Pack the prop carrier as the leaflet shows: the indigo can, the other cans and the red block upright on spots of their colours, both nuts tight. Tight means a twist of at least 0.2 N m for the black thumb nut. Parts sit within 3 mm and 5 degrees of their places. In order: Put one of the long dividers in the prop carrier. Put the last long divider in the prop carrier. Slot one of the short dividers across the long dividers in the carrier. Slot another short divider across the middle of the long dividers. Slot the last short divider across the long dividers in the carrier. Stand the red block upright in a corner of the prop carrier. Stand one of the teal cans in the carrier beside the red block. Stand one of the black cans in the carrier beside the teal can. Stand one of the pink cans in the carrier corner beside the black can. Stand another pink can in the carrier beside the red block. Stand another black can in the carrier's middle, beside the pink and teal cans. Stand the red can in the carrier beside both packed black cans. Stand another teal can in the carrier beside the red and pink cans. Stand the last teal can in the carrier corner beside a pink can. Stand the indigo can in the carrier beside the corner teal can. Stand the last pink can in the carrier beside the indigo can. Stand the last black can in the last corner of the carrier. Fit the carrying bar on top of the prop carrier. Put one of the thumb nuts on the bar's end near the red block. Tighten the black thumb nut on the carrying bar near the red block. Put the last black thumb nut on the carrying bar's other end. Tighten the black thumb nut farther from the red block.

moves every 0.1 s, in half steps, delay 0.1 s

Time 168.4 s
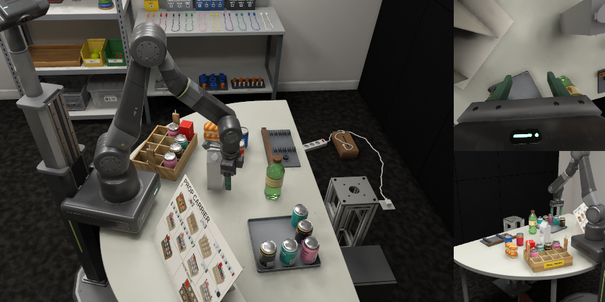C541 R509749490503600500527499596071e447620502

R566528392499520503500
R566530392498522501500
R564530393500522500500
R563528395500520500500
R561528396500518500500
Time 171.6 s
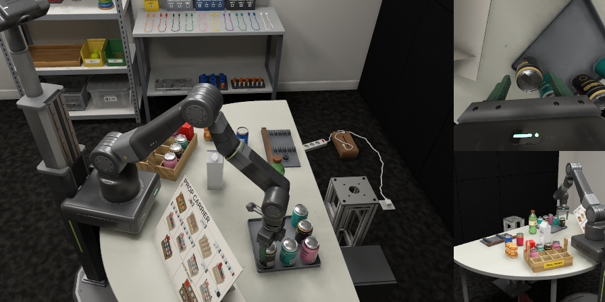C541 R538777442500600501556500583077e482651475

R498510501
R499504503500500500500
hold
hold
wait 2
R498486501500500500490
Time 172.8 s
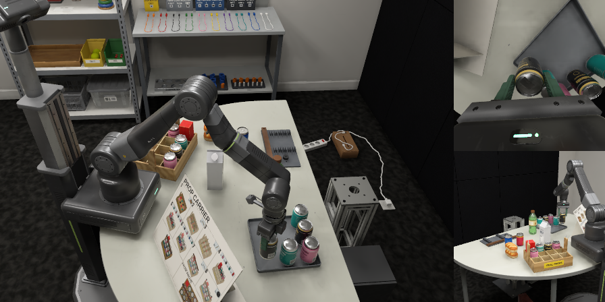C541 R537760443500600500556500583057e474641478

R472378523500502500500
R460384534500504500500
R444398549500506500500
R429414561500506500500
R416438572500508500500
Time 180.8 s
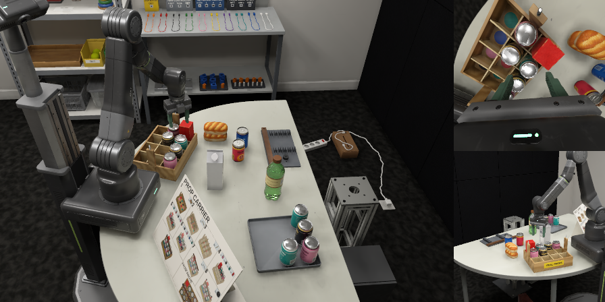C541 R455753589500600500589500546065e421622545

R627518484499502498504
R627520484
R627522484
R627522484
R625520485499502498503
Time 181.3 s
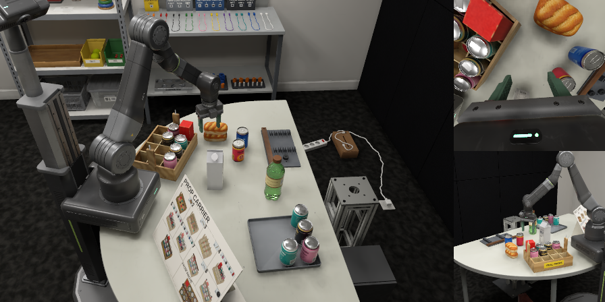C541 R489757585499600500589501545072e442631549

R613518488
R596516489
R567512492
R541506495
R516502498502502499500
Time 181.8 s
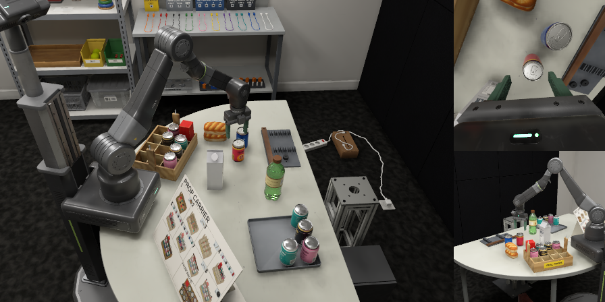C541 R515762583500600500590501544075e456640550

hold
R499498498
hold
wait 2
R496498500
hold
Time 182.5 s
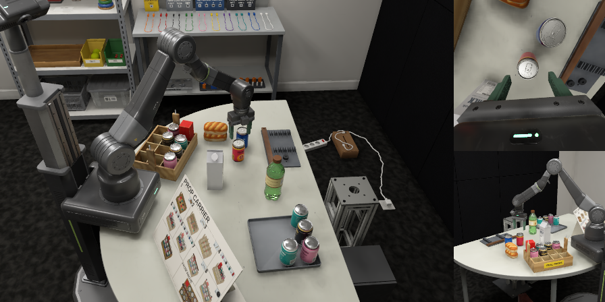C541 R516762583500600500590500544075e457640550

R496498500
hold
hold
hold
R497508497
R497520497
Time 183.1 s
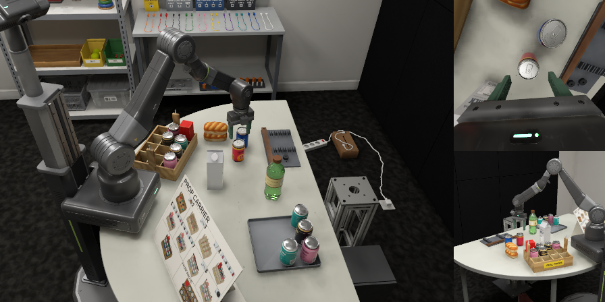C541 R516763583500600500590500544075e457640550

R496538495
R496552495
R499556496
R499550498499498498500
R499536498
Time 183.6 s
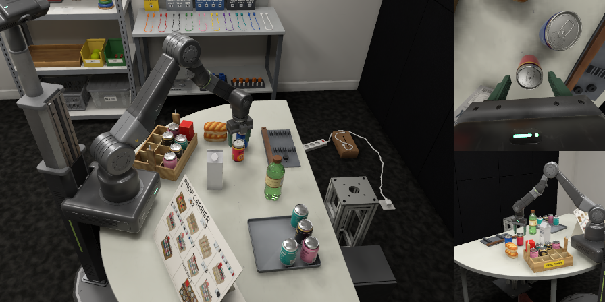C541 R515776582500600500590500544075e461647554

R497520499500500500475
R497510499
hold
hold
hold
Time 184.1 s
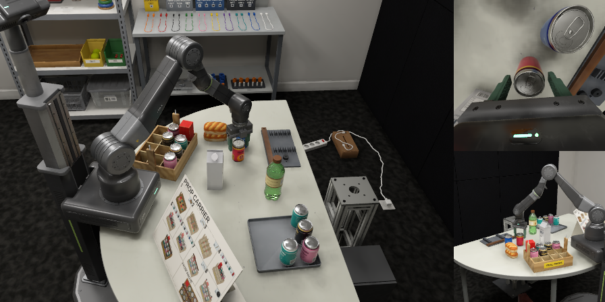C541 R515779582500600500590500544058e462649555

hold
hold
hold
R499486498500500500490
R497468499
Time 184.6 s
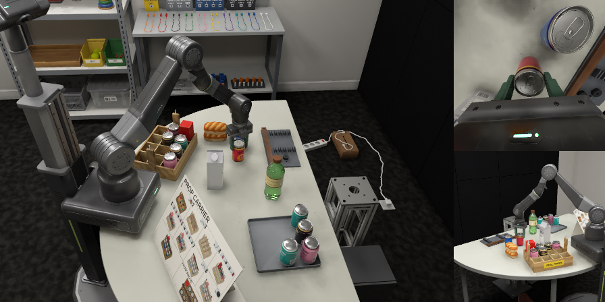C541 R515777582500600500590500544057e462648555

R495440498
R487418499
R469408497
R447412494
R418424492
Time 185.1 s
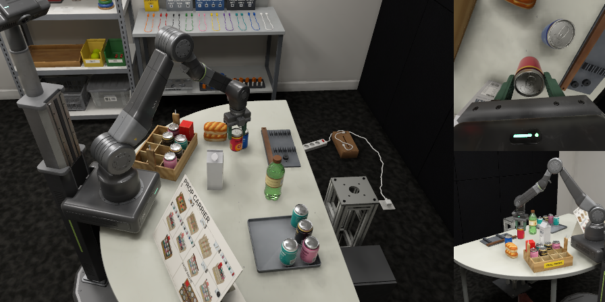C541 R509758582500600500590500544057e451635548

R397440492500498500500
R383458490
R379472490
R376484489
R374492490500498500500
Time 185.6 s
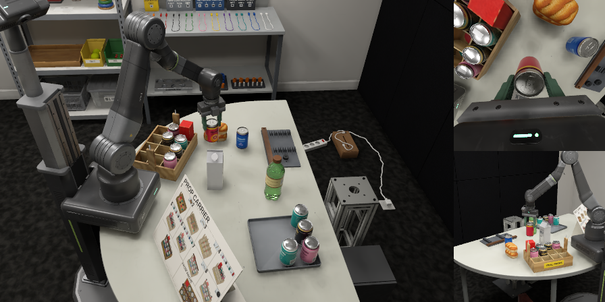C541 R475748579501600500589500545057e429621539

R374496488
R374498488501498502500
R374500490
R377500491501498502500
R390498490
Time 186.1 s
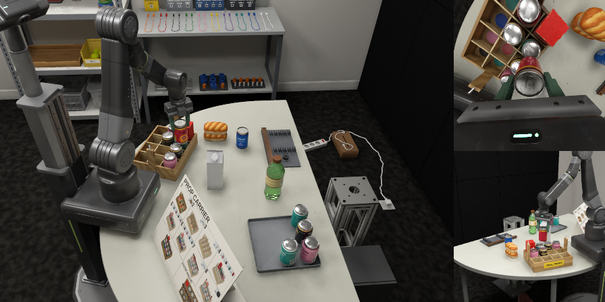C541 R441748576501600500588499547057e412615532

R407498490
R433500493
R461500498
R482498498
hold
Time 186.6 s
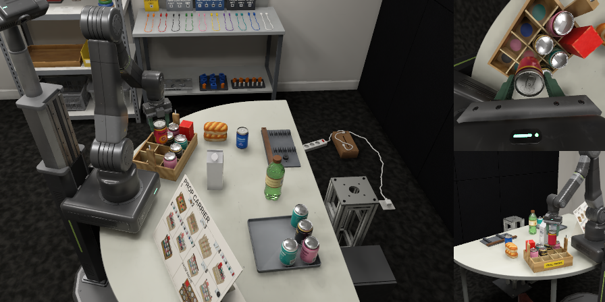C541 R428748575500600500588500547057e405613528

hold
hold
hold
hold
R502500499
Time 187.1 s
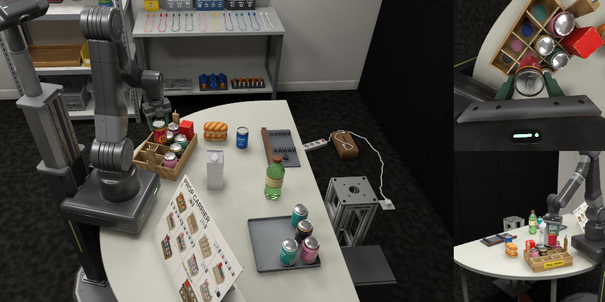C541 R428748576500600500588500547057e405613528

hold
R501498497
hold
hold
R501510497
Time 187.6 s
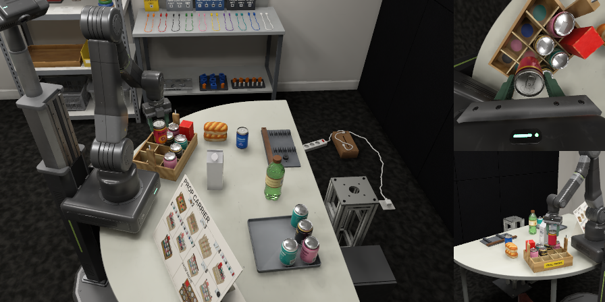C541 R428748576500600500588500547057e405613528

R501524497
R501540497
R499552498
R499548498
R501538497
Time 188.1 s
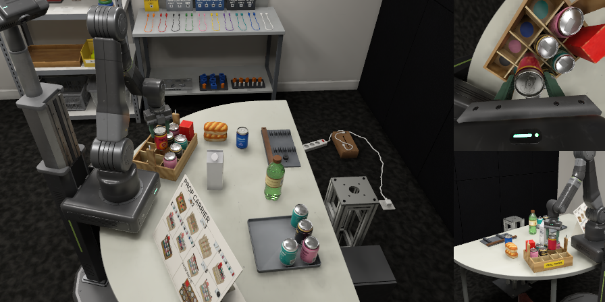C541 R428759576500600500588500547057e407618540

R501532497
R501532497
R499542498
R499550498
R499544498
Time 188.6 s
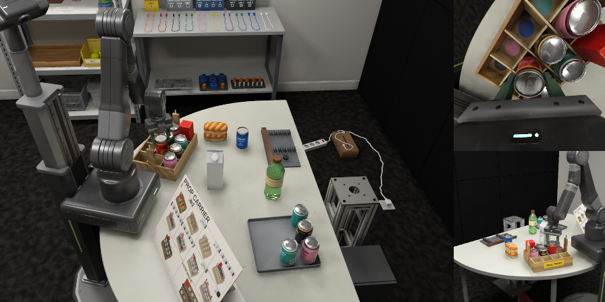C541 R428771576500600500588500547057e409624553

R501532497
R501522497
R501514497
hold
R499502498
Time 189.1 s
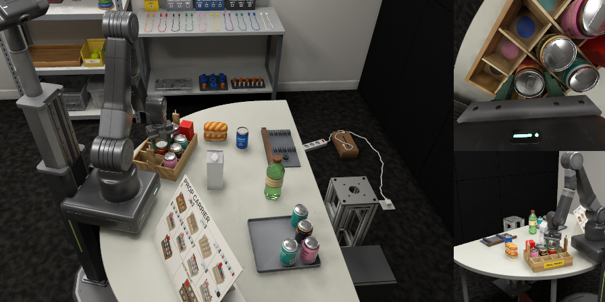C541 R428777575500600500588500547057e410628560

hold
hold
R501498497
hold
hold
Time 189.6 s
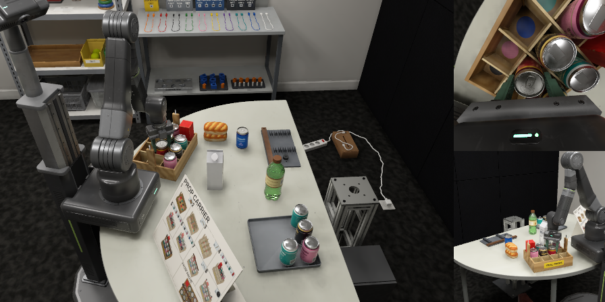C541 R428777575500600500588500547057e410629560

hold
R500500500500500500510
R500500500500500500508
hold
hold
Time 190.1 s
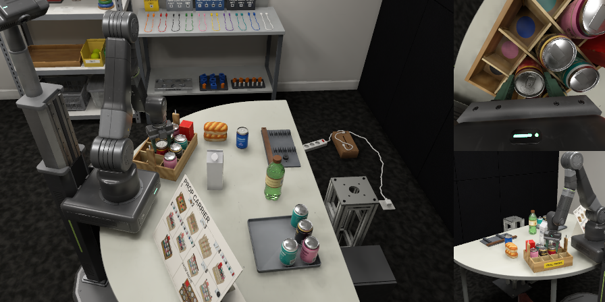C541 R428777576500600500588500547067e410629560

hold
hold
hold
hold
R501486497
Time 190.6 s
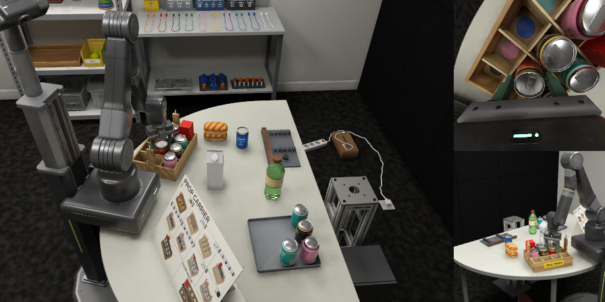C541 R428776576500600500588500547065e410629560

R501470497
R500442496
R500416496
R512404491
R526404484
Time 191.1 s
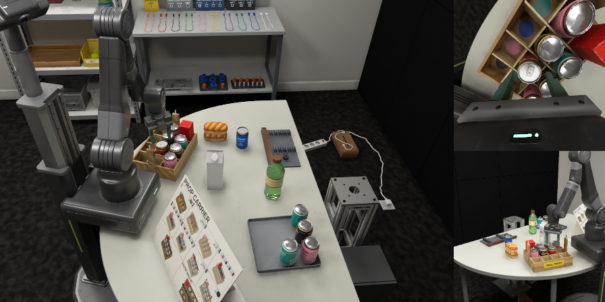C541 R430757574500600500588500547065e407618540

R550414468
R572424454
R592442442
R602458436499500498503
R607470432
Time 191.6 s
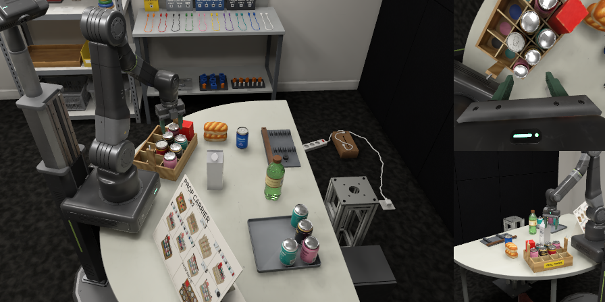C541 R449741562500600501588500547065e410611517

R610478429
R613488430
R613494430497502499500
R613496430
R612498428
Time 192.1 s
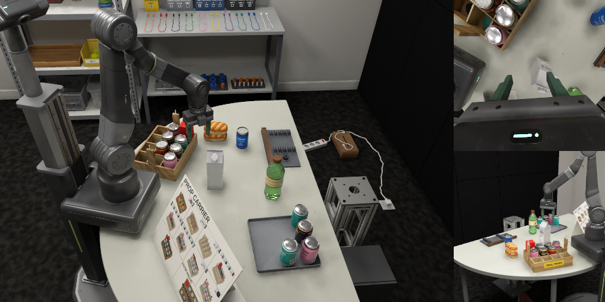C541 R479737544500600501589500546068e421612515

R610500429
R610500429499500498503
R612500428
R612500428497500499504
R612500428
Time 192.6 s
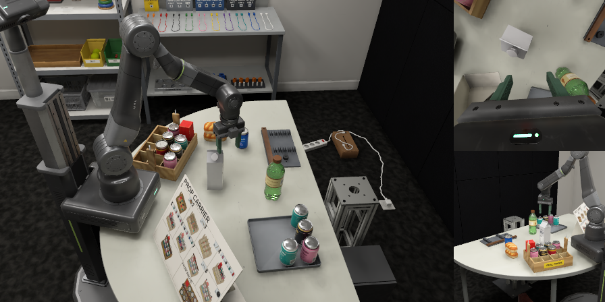C541 R509737525500600500589500546072e439617514

R612500428499502498500
R610500429
R610502429
R609506431
R609512431499500498503
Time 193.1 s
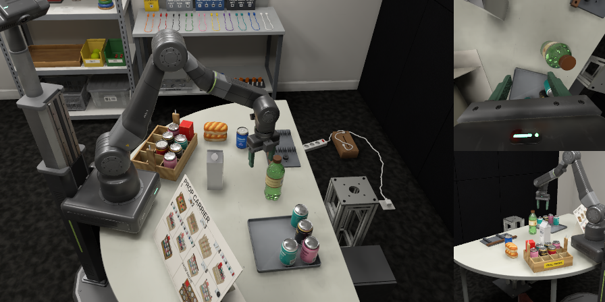C541 R539737506500600500589500545072e461628509

R606520430
R603530432
R596544438500502500500
R586560444
R564572459
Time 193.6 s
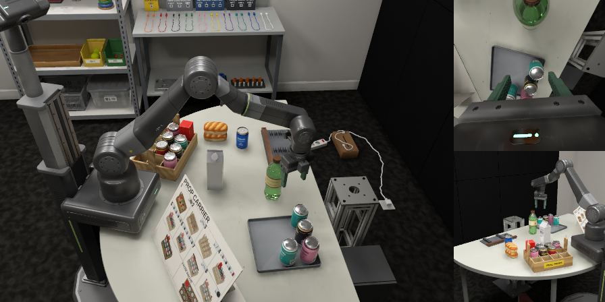C541 R566747489499600501590501544075e484648502

R539574473
R518560487
R507540495
R500518500
R498504501499500498500
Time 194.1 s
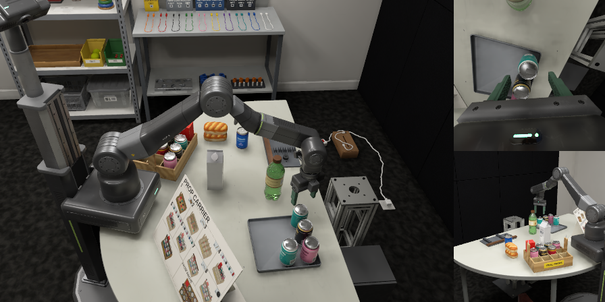C541 R572761485500600500590500544075e491658500

hold
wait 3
R496498500
hold
hold
hold
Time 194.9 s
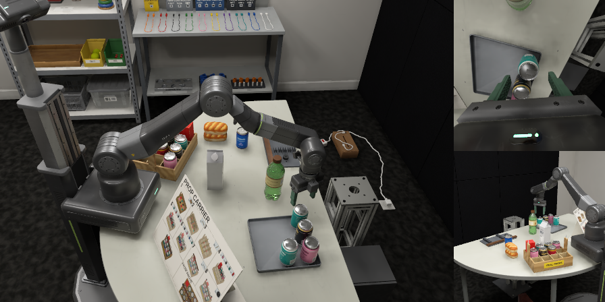C541 R572761485500600500590500544075e491658500

R497508499
R496520500
R496538500
R495552498
R497556497
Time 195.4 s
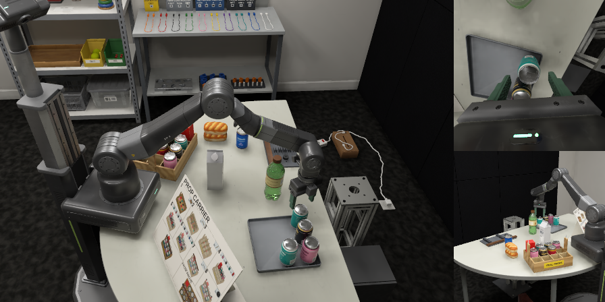C541 R571770485500600500590500544075e493661500

R497550499
R498536501
R498522501500500500475
R497510499
hold
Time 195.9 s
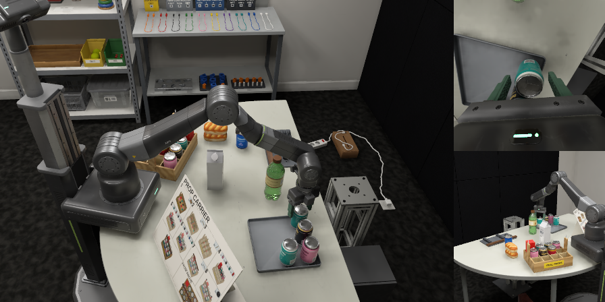C541 R571778485500600500590500544075e496666500

hold
R498498501
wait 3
R497498499500500500490
hold
hold
R498486501
R498466501
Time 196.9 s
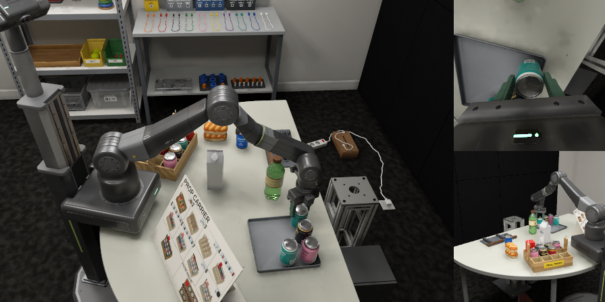C541 R571776485499600500590500544057e496666500

R500434500
R497408499
R494386502
R489376506
R482372515
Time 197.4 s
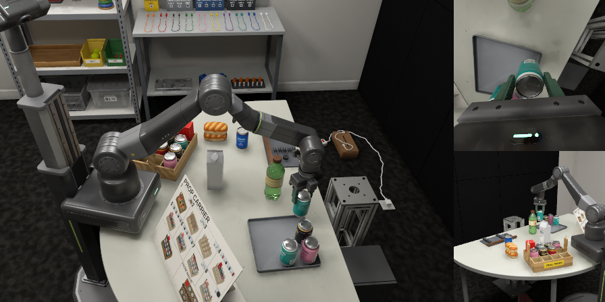C541 R570752486500600500590500544057e488653500

R474374522
R461382534
R449390545500502500500
R434406557
R423422567
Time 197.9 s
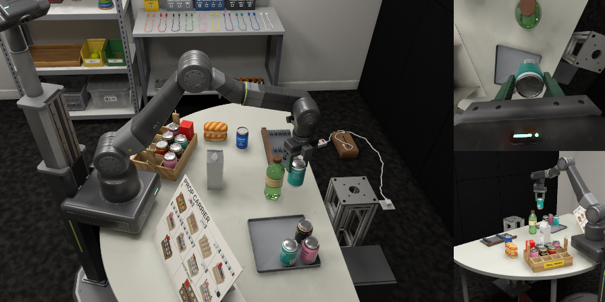C541 R559722496500600500590500543057e470635505

R416444577
R409462581
R403478583500502500500
R401488582
R398494581
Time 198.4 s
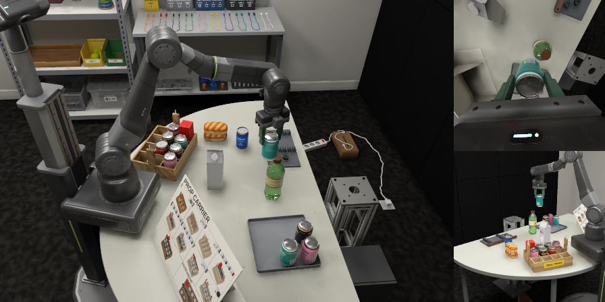C541 R534713518501600499590500543057e448621512

R397496577
R392496571501502502500
R390494567
R386494562
R383494557
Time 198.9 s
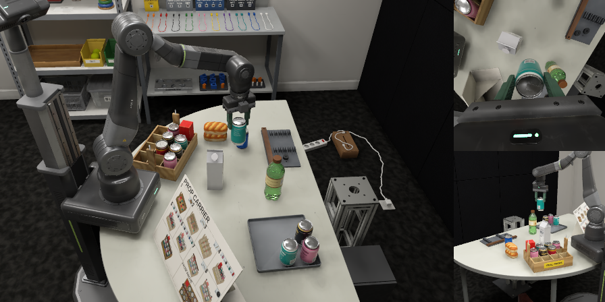C541 R505712538500600499591500542057e426613513

R380494551500502500500
R380496545
R378496539
R377496536
R375496532503502501500
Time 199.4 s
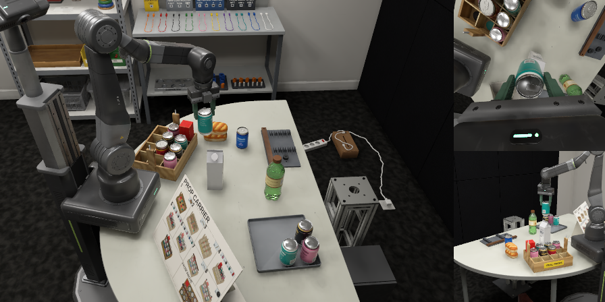C541 R472712550501600499591500541057e405609503

R374500528
R375510526
R379522524
R385542524
R395562522501502502500
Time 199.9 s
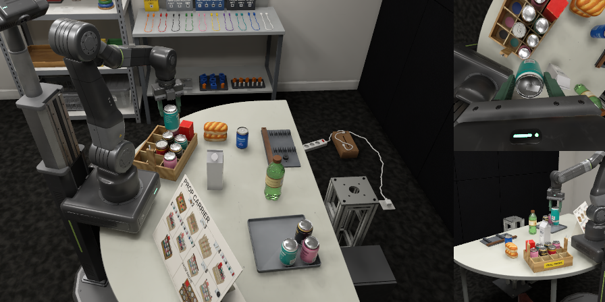C541 R439717557501600500592499540057e398610490

R413584518
R435600514
R459602509
R477592507
R490566502
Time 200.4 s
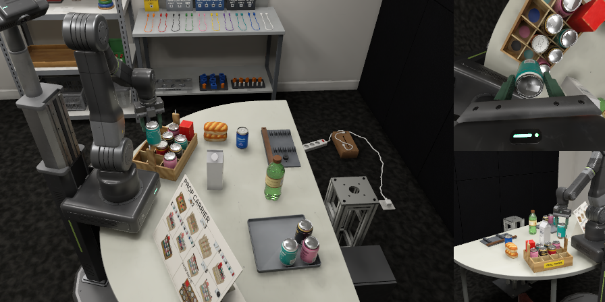C541 R423744561501600500592500539057e402610509

R497540499
R501518497
hold
hold
hold
hold
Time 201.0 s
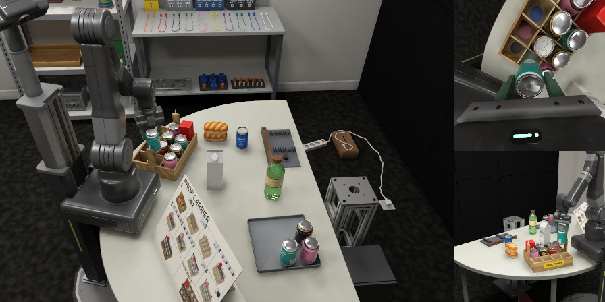C541 R423748561500600500592500539057e402611516

hold
R504500499
hold
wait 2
R502510499
R502522499
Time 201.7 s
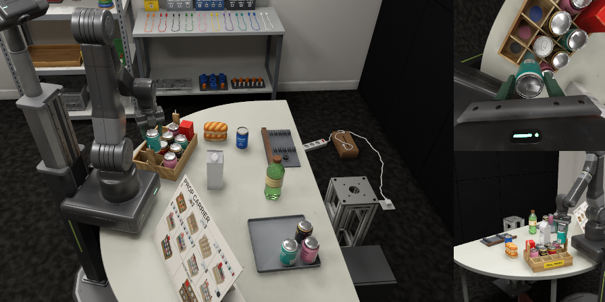C541 R423748561500600500592499539057e403611518

R502540499
R501552497
R501550497
R501538497
R501532497
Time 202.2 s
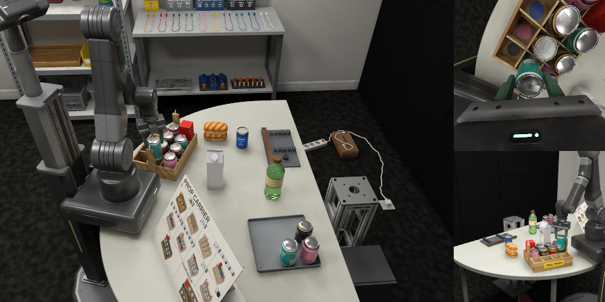C541 R423761561500600500592500539057e404616535

R499532498
R499542498
R501550497
R501544497
R501530497
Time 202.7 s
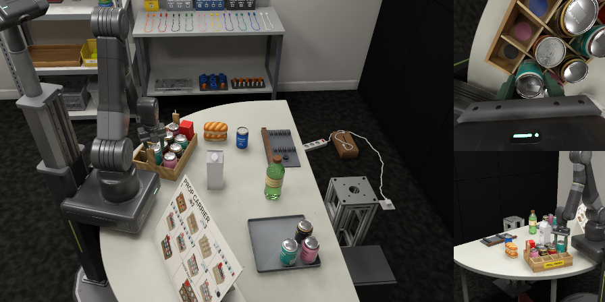C541 R423773561500600500592500539057e406624553

R501520497
R499514498
R499508498
hold
hold
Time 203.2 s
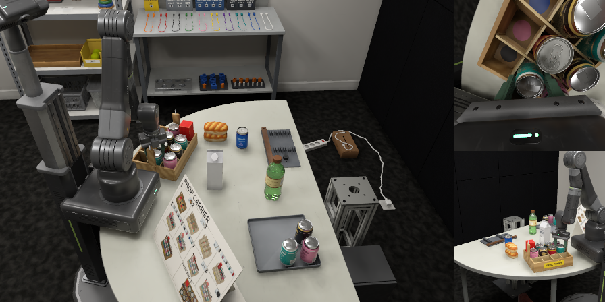C541 R423776561500600500592499539057e407627558

R499498498
hold
R501498497
hold
hold
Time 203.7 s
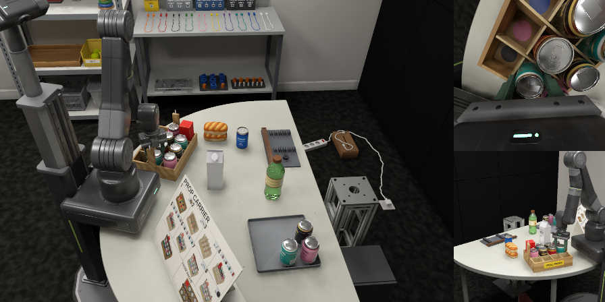C541 R423776561500600500592500539057e407627558

hold
R499500498500500500510
R499500498500500500508
hold
hold
hold
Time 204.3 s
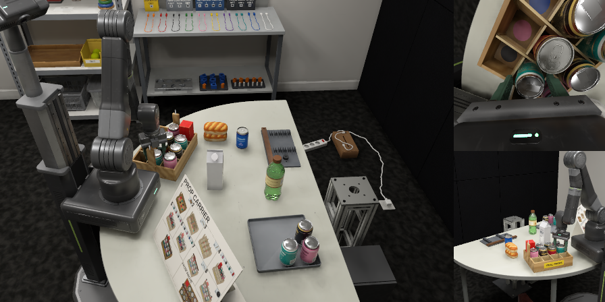C541 R423776561500600500592500539065e406627558

hold
hold
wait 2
R501488497
R501474497
R501448497
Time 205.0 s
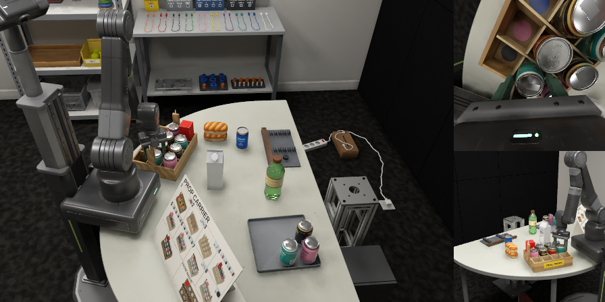C541 R423774561500600500592500539065e406624554

R502422499
R503402497
R506396493
R519406482498498501500
R536422470
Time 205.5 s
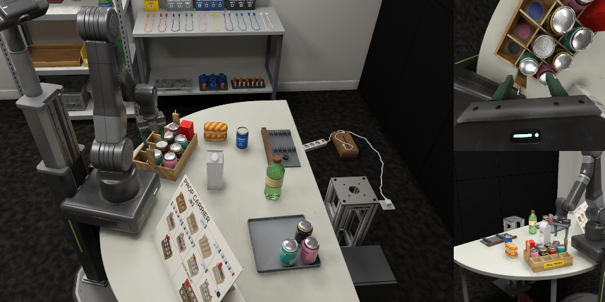C541 R425749559500600500592500540065e403611518

R556440451500496500500
R574456436500496500500
R587474425498494501500
R592488421498494501503
R595500417499494498500
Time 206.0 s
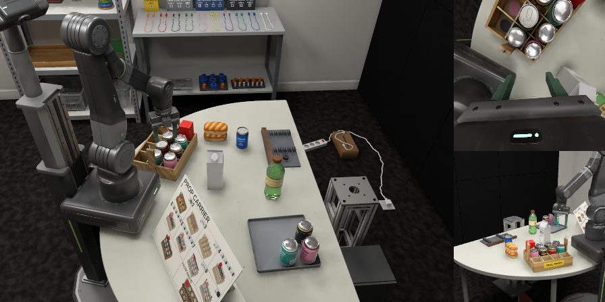C541 R447738540499600501590501544065e402609501

R595508417499494496500
R595514417497494499500
R595516417497494499500
R595520417497494499500
R595522417499494496500
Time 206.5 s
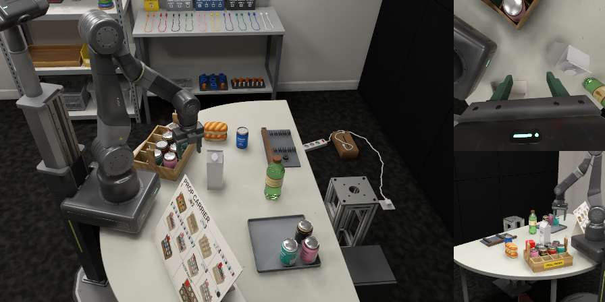C541 R470742520499600500587501549068e415610507

R595522417499492496500
R594522415497492499503
R594522415497494499500
R592522416497494499500
R592522416497494499500
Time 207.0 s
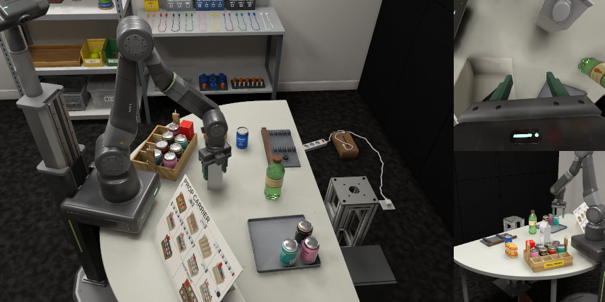C541 R495747498499600500584501554071e438616505

R593522418499494498500
R593522418499494498500
R592522416499494498500
R591522417497494499500
R591522419497494499503
